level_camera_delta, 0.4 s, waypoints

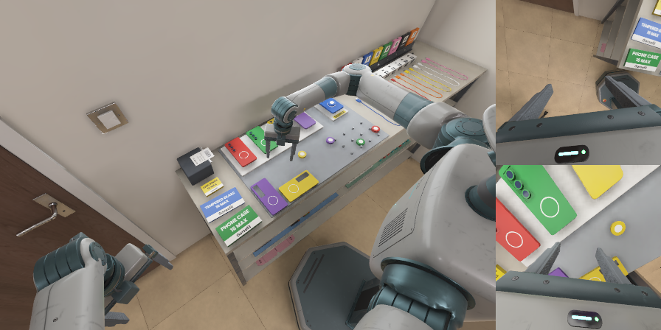R 87 801 601, -1 100 0, 98 1 -19, 87. L -283 613 72, 0 100 0, 59 0 81, 128. Base. Camera 866, -5 82 57, 100 6 0

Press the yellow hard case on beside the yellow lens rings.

R545508426500556499500 L500500500500500500500 B500500500
